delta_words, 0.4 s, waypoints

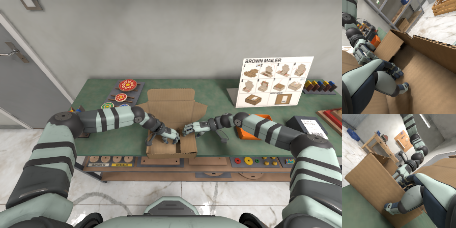R 99 622 340, -49 87 -4, -87 -49 -4, 55, tips 15 6 105, 17 73 106, 4 74 105, -11 71 102. L -5 658 321, -1 100 -1, -100 -1 -1, 23, tips 14 -24 103, 18 -57 104, 4 -61 104, -11 -64 103. Base. Head 0 52. Camera 1471, 0 79 61, 100 0 0

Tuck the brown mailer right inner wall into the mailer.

R right 2 down 10 away 2 tipaway 1 ccw 2 tipright 12 close 12t498507500i500494500m500494500r500496500 L left 6 down 16 near 2 tipleft 1 open 11t499507501i500494502m500497501 B500500500 E500499
